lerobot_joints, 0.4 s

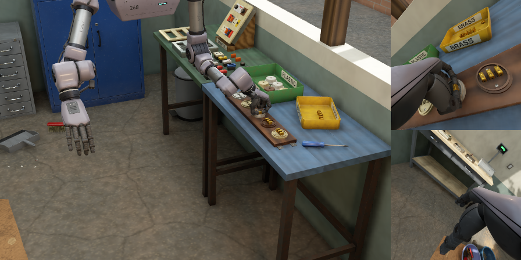R joints 25 25 93 25 -81 1, 592 -424 998, 0 0 -100, 100 0 0, 96, tips 15 -12 123, 26 105 124, 5 106 125, -16 106 122, -40 102 103. L joints -5 2 92 -34 -92 99, 347 394 786, 0 0 -100, 14 -99 0, 4, tips 15 -32 108, 22 -58 109, 5 -44 70, -11 -40 62, -27 -38 56. Torso joints 518. Base. Camera 1955 -669 1820, -78 36 -50, 42 91 0
{"right_j1.pos": 25.3, "right_j2.pos": 25.4, "right_j3.pos": 92.8, "right_j4.pos": 25.1, "right_j5.pos": -80.7, "right_j6.pos": 1.2, "right_grip.pos": 100, "right_thumb_x.pos": 15.0, "right_thumb_y.pos": -12.1, "right_thumb_z.pos": 123.1, "right_index_x.pos": 25.9, "right_index_y.pos": 105.4, "right_index_z.pos": 124.4, "right_middle_x.pos": 5.0, "right_middle_y.pos": 106.3, "right_middle_z.pos": 125.3, "right_ring_x.pos": -16.1, "right_ring_y.pos": 106.2, "right_ring_z.pos": 121.7, "right_little_x.pos": -39.7, "right_little_y.pos": 102.0, "right_little_z.pos": 103.2, "left_j1.pos": -5.5, "left_j2.pos": 2.3, "left_j3.pos": 91.5, "left_j4.pos": -34.3, "left_j5.pos": -91.6, "left_j6.pos": 98.9, "left_grip.pos": 4, "left_thumb_x.pos": 15.1, "left_thumb_y.pos": -32.0, "left_thumb_z.pos": 107.8, "left_index_x.pos": 21.9, "left_index_y.pos": -58.4, "left_index_z.pos": 109.0, "left_middle_x.pos": 5.0, "left_middle_y.pos": -43.6, "left_middle_z.pos": 70.3, "left_ring_x.pos": -11.4, "left_ring_y.pos": -39.8, "left_ring_z.pos": 62.0, "left_little_x.pos": -27.1, "left_little_y.pos": -37.7, "left_little_z.pos": 56.1, "t1.pos": 518.3, "forward.pos": 0.0, "left.pos": 0.0, "turn_left.pos": 0.0}

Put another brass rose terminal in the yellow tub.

{"right_j1.pos": 25.3, "right_j2.pos": 25.3, "right_j3.pos": 92.7, "right_j4.pos": 25.1, "right_j5.pos": -80.7, "right_j6.pos": 1.2, "right_grip.pos": 100, "right_thumb_x.pos": 15.0, "right_thumb_y.pos": -12.0, "right_thumb_z.pos": 123.1, "right_index_x.pos": 25.9, "right_index_y.pos": 105.4, "right_index_z.pos": 124.4, "right_middle_x.pos": 5.0, "right_middle_y.pos": 106.3, "right_middle_z.pos": 125.3, "right_ring_x.pos": -16.1, "right_ring_y.pos": 106.2, "right_ring_z.pos": 121.8, "right_little_x.pos": -39.7, "right_little_y.pos": 102.0, "right_little_z.pos": 103.2, "left_j1.pos": -6.4, "left_j2.pos": 2.7, "left_j3.pos": 96.1, "left_j4.pos": -34.1, "left_j5.pos": -93.2, "left_j6.pos": 94.6, "left_grip.pos": 0, "left_thumb_x.pos": 19.0, "left_thumb_y.pos": -53.4, "left_thumb_z.pos": 96.4, "left_index_x.pos": 19.9, "left_index_y.pos": -38.5, "left_index_z.pos": 95.2, "left_middle_x.pos": 5.0, "left_middle_y.pos": -43.6, "left_middle_z.pos": 65.8, "left_ring_x.pos": -11.4, "left_ring_y.pos": -40.3, "left_ring_z.pos": 57.7, "left_little_x.pos": -27.2, "left_little_y.pos": -38.2, "left_little_z.pos": 53.1, "t1.pos": 518.6, "forward.pos": 0.0, "left.pos": 0.1, "turn_left.pos": 0.0}
